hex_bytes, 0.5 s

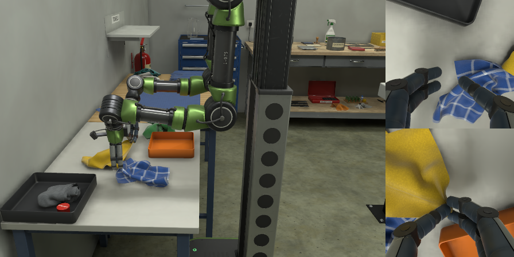R -261 618 1428, 0 100 0, 23 0 97, 0, tips 0 -7 145, 12 4 147, -12 2 147. L -264 585 1139, 0 100 0, -17 0 99, 24, tips 0 21 145, 12 -20 146, -12 -20 146. Base. Camera 686, 0 37 93, 100 -1 0

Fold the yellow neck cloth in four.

8DCA0C6E7800800800FFF800800800800800800800800800800800800800800800CFF800800800800800800800800800800800800
